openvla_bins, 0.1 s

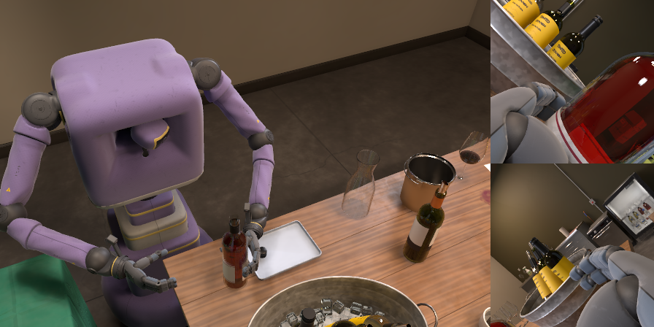R -211 281 1200, 94 -21 25, 33 63 -70, 83, tips 17 -12 104, 26 93 106, 7 93 106. L -30 282 1298, -75 45 -48, -66 -52 55, 83, tips 17 11 104, 26 -92 107, 7 -92 107. Camera 1948, 0 -74 -68

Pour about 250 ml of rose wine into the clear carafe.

128 128 128 128 128 128 255 128 128 128 128 128 128 128 128 128 127 129 127 128 128 128 255 128 128 128 128 128 128 128 128 128
